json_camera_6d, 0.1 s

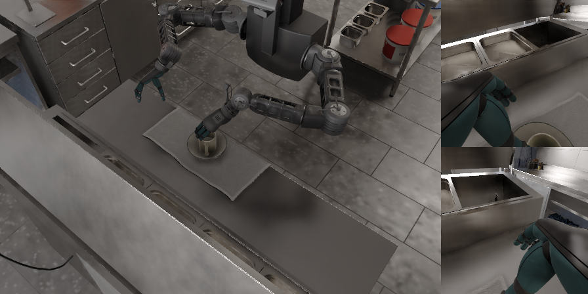R -308 -214 1924, 4 92 39, -100 5 -2, 92, tips 15 -7 124, 22 100 126, 4 100 125, -13 100 122. L -58 -79 1780, -26 31 91, 76 -52 40, 76, tips 15 -1 125, 21 -92 126, 4 -92 126, -13 -92 122. Camera 2436, -2 -61 -79
{"right": {"position": [-0.308, -0.214, 1.924], "rotation": [0.040, 0.387, -0.921, -0.998, 0.055, -0.020], "gripper": 0.092, "thumb": [0.015, -0.007, 0.124], "index": [0.022, 0.100, 0.126], "middle": [0.004, 0.100, 0.125], "ring": [-0.013, 0.100, 0.122]}, "left": {"position": [-0.058, -0.079, 1.780], "rotation": [-0.599, -0.795, 0.096, 0.756, -0.521, 0.396], "gripper": 0.076, "thumb": [0.015, -0.001, 0.125], "index": [0.021, -0.092, 0.126], "middle": [0.004, -0.092, 0.126], "ring": [-0.013, -0.092, 0.122]}}

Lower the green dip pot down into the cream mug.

{"done": true}
